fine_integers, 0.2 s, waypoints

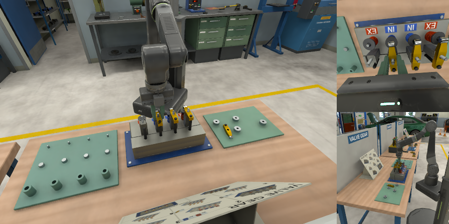R 396 188 146, 0 0 -100, -64 77 0, 19. Base. Camera 819 437 561, -70 -34 -63, -43 90 -1
39632,18790,14643,-10709,29512,46,1860,0,0,0

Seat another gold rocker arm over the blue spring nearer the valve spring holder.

39653,18774,14608,-10709,29520,58,3360,6,-7,-1
